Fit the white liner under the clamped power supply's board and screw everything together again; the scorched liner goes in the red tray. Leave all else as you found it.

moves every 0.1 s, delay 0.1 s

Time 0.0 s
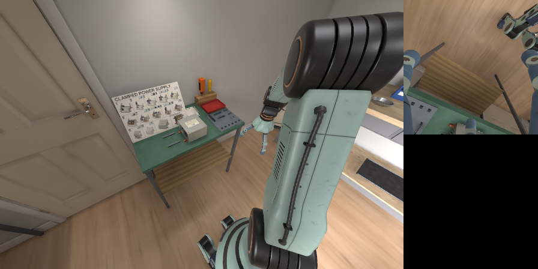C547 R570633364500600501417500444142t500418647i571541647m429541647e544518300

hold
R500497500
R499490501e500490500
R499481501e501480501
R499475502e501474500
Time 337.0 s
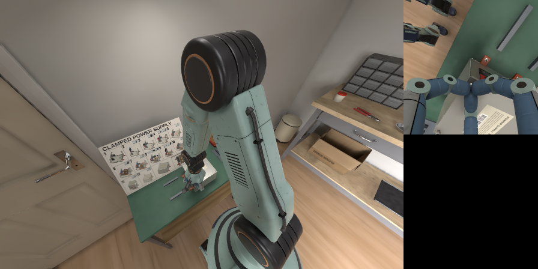C547 R490669322500600499444501583003t500490632i508505632m492505632e505523303

Ri496498497
hold
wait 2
R499501500
R499502500
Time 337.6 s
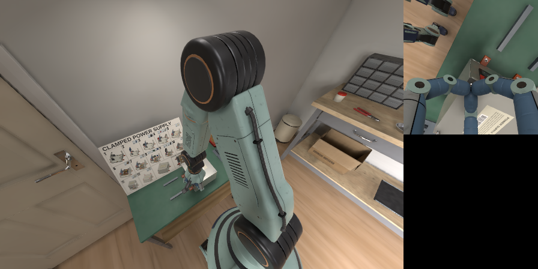C547 R490669321500600500444500583003t500490632i508505632m492505632e505523303

R499502499
R500501500
R500500501
Rm505497496
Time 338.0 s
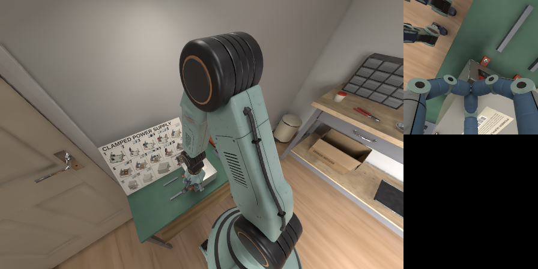C547 R490670321500600499444501583003t500491632i508505632m491505632e505523304

R500500500i496498497
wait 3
R500501500
hold
R500501501i495498497m506497496
R500501500t500503498i495497497
R500501499
Ri494497496
hold
R500501500m507497495
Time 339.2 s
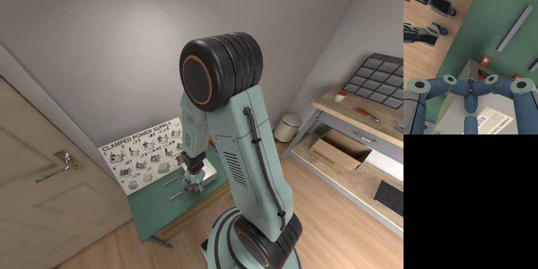C547 R490670322500600500444500583003t500491632i508505632m491505632e505523304

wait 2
Rt500502499i497499498m503498498
Rt500499500i499500500m501500500
Rt500498500i502501500m498501500
Rt500495500i504502500m496502500
Rt500496500
Rt500497500
Rt500498501i502501501m498501501
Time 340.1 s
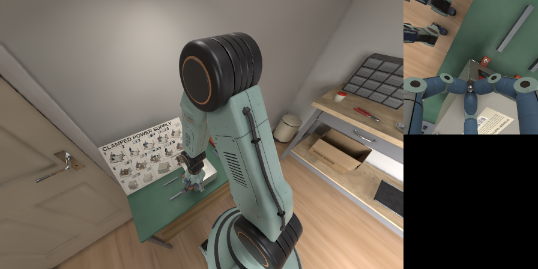C547 R490670322500600500444500583012t500486632i512507632m488507632e505524304

hold
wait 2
R500494500
R500488500
R500491500
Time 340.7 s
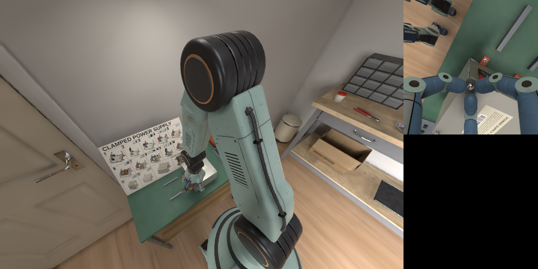C547 R490668322500600500444500583014t500485633i513507632m487508632e505523303

R500497500
R500500500
hold
R500498500
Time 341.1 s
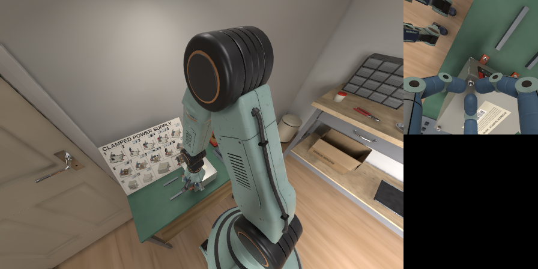C547 R490667322500600500444500583014t500485633i513507632m487508632e507521301

R500489500
R500480500
R500475500
R500476500
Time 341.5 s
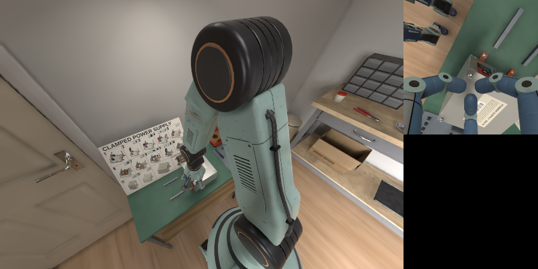C547 R490660322500600500444500583014t500485633i513507632m487508632e510518297

R500486500
R500496500
hold
hold
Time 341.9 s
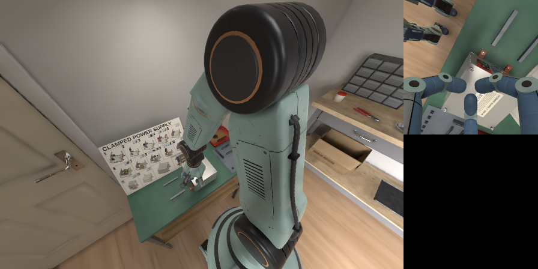C547 R490655321500600500444500583014t500485633i513507632m487508632e515515292

R500500500
Rt500492507i507504507m493504507
Rt500474515i525514516m475514516
Rt500451516i544525516m457525516
Rt500447507i545526508m455526508
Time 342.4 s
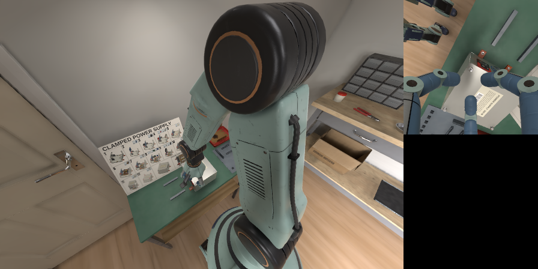C547 R490655322500600500444500583047t500468644i527516644m473516645e515515292

Rt500462500i536521499m464521499
Rt500479496
Ri509505497
hold
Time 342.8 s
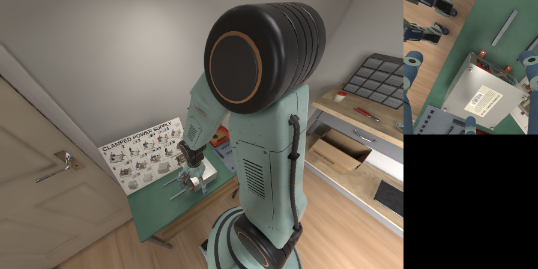C547 R490655322500600500444500583142t500420647i570540648m430540648e515515292

hold
hold
R500484500500499500500t500506500i495497500m505497499
R500466500t500513500i489494500m510494499
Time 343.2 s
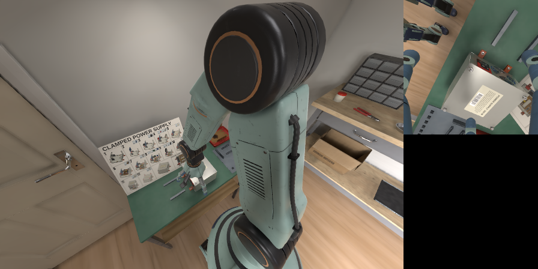C547 R490655321500600499444501583142t500418646i571541647m429541647e515515292

R500452500500498500500t500512500m509495499
R500443500500497500500t500509500i491495500m509495500
R500438500500497500500t500506500i490495500m510494500
R499435501500497500500t500505500i490494500m510494500
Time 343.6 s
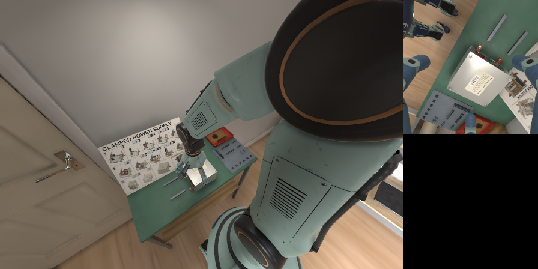C547 R490632322500600500441500581119t500432647i558534647m441534647e527509277

R500436503499497499500t500505500i491494500m510494500
R501440508499497499500t500506500i491494500m510494500
R503452525499497499500t500507500i490494500m510494500
R506467544499496499500t500508500i490495500m510494500
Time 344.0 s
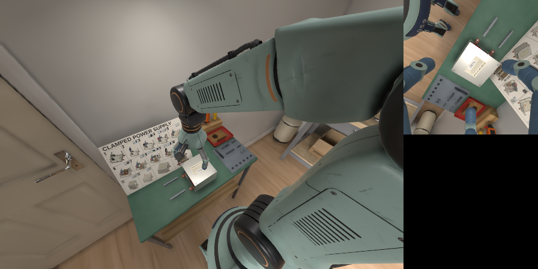C547 R490605324500600500438499578096t500439647i547527647m454526647e539507262

R508491557499496500500t500509500i491495500m504498500
R508509561500497500500t500509500i496498500m504498500
R510517563501497499500t500509500i497498500m504498500
R510519563501497499500t500505500m501500500
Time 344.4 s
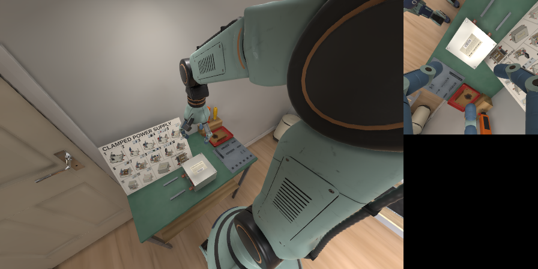C547 R494602348500600499433501575077t500450647i538522647m461523647e531508273

R510519563501498500500i493496499m506497499
R510519562501498500500t500504500i499500500m501499500
R510520563501497500500t500505499i495497499m505497499
R510520564501497500500t500504500i502501500m499500500
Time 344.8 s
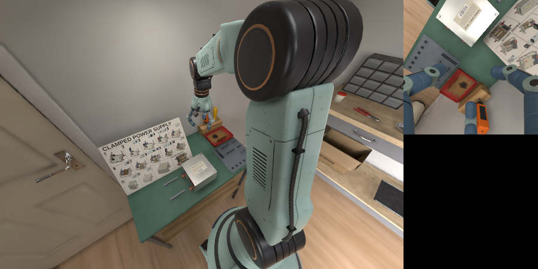C547 R499610375500600498431501572067t500456647i534520647m464521646e524514296

R510520564502497500500i502501500
R510520563502497500500
R510519562501497500500
R510520563501497500500
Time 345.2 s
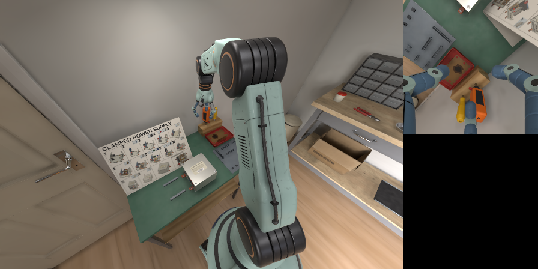C547 R503617402500600499427501569067t500458647i536521646m464520646e521527319

R510520562501498500500
R509519560501498500500
R508517551501498500500
R507514540502498500500
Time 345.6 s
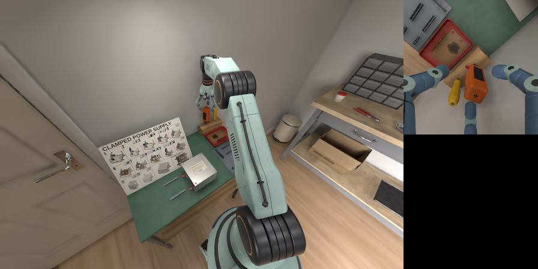C547 R507625427500600498425501566067t500458647i536521647m464521646e522551341

R504509522
hold
hold
Rm499502500
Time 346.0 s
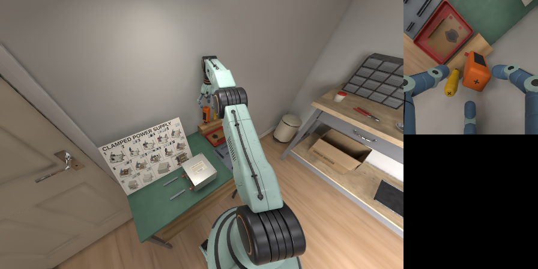C547 R509627435500600500424500565066t500458647i536521647m464520646e522568350

hold
R500501501m499503500
R500509503499502500500t500505500i496498500m504499500
R499523506499506500500
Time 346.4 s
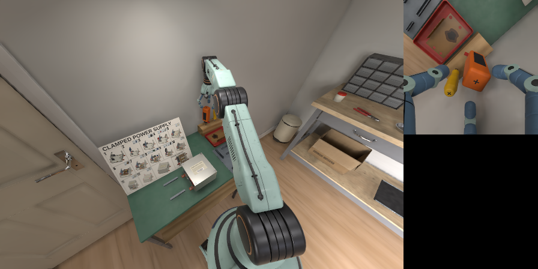C547 R509628436500600500424500565066t500459647i536521647m464520646e522568350

R498536507499507500500t500506500i496498500m504498500
R498543505t500506500i496497500m505499500
R498545502t500506500i496497500m505500500
R498543501t500506500i496497500m505500500
